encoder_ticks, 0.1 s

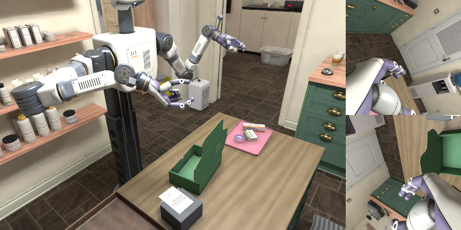R joints 80 74 -71 127 -110 38 11, 562 -183 466, 68 71 18, 30 -4 -95, 46, tips 15 17 124, 24 77 125, 6 78 125, -10 40 66, -21 39 59. L joints -5 36 66 128 75 -86 89, 398 485 449, 76 -63 -15, -56 -75 36, 82, tips 15 1 126, 24 -96 126, 6 -97 126, -10 -40 66, -22 -39 59. Torso joints 825. Base. Camera 1027 -797 820, -57 65 -50, 76 64 -4
2964,2888,1240,3492,794,2483,2172,46,15,17,124,24,77,125,6,78,125,-10,40,66,-21,39,59,1991,2461,2801,3507,2897,1066,3056,82,15,1,126,24,-96,126,6,-97,126,-10,-40,66,-22,-39,59,825,0,0,2048

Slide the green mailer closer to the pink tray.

2877,2980,1228,3484,867,2317,2207,27,15,24,123,24,73,124,6,75,124,-10,41,66,-20,39,59,2003,2558,2691,3505,2835,1033,3220,87,15,5,125,24,-98,126,6,-98,126,-10,-40,66,-21,-39,60,825,0,0,2048
